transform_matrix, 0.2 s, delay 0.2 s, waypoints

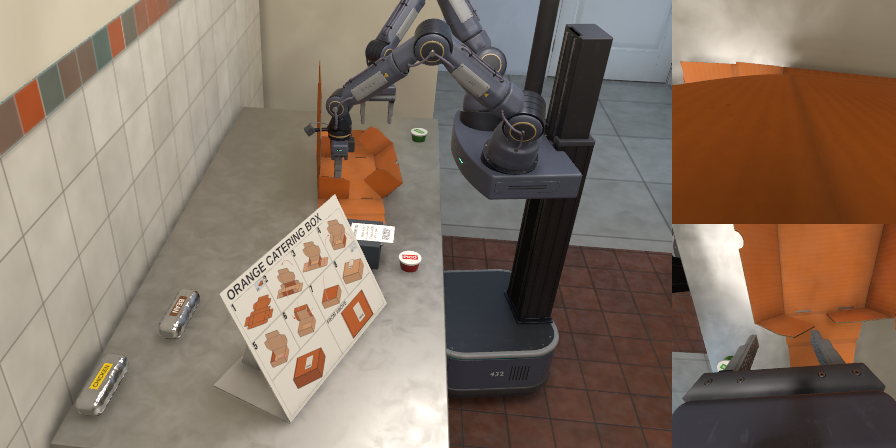R 415 -158 140, 0 1 -100, 100 -2 0, 76. L 557 105 88, 1 0 -100, -2 -100 0, 0. Base. Camera 690 1823 1046, -6 -83 -55, -100 6 2
right matrix: 0.019 1.000 -0.002 0.415 1.000 -0.019 0.008 -0.158 0.008 -0.002 -1.000 0.140; gripper: 0.076
left matrix: 1.000 -0.016 0.013 0.557 -0.016 -1.000 -0.002 0.105 0.013 0.002 -1.000 0.088; gripper: 0.000
base: 0.000 0.000 0.000

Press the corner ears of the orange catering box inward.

right matrix: 0.017 1.000 -0.003 0.412 1.000 -0.017 0.004 -0.162 0.004 -0.003 -1.000 0.114
left matrix: 1.000 -0.016 0.003 0.558 -0.016 -1.000 0.001 0.106 0.003 -0.001 -1.000 0.081
